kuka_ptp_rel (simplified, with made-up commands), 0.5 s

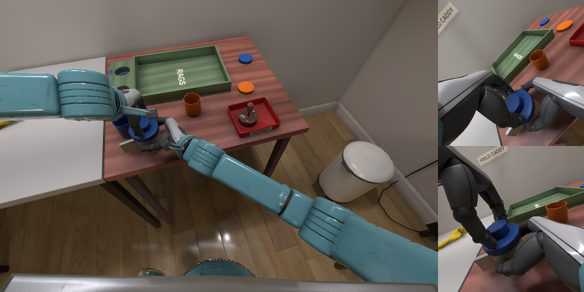R joints 39 -2 -62 80 0 -29 101, 495 212 43, 2 90 -44, 100 -2 0, 62, tips 15 8 124, 21 84 125, 4 86 125. L joints 99 52 -104 126 42 -78 93, 493 211 103, 0 0 -100, -98 -18 0, 50, tips 15 -14 124, 21 -79 125, 4 -79 125. Torso joints 251. Camera 161 2 512, 55 1 -84, 2 -100 0

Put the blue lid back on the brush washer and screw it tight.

R: GRIP(46.8)
R: SET_middle({middle_x 0.6, middle_y -0.8, middle_z -1.0})
L: PTP_REL {A1 -0.14, A2 -0.12, A3 -0.02, A4 -0.02, A5 -0.16, A6 -0.33, A7 0.57}
L: GRIP(37.3)
L: SET_thumb({thumb_x -0.1, thumb_y -6.9, thumb_z 0.0})
L: SET_index({index_x 0.8, index_y 7.6, index_z 0.1})
L: SET_middle({middle_x 0.0, middle_y 5.4, middle_z -0.1})
